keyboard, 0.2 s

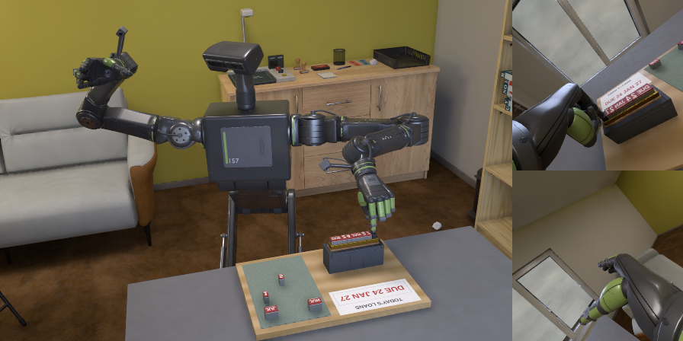R -406 294 1284, 49 2 -87, -85 -22 -48, 96, tips 15 -12 123, 21 106 124, 4 106 125, -13 107 122, -28 104 102. L 260 704 1127, 6 94 -33, -19 33 92, 0, tips 21 -44 80, 17 -48 124, 6 -43 74, -10 -40 66, -22 -38 60. Base. Camera 820, -3 42 91, 100 6 0

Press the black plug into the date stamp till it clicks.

R> a1 w1 L> d1 f8 w1 index -1 -2 0
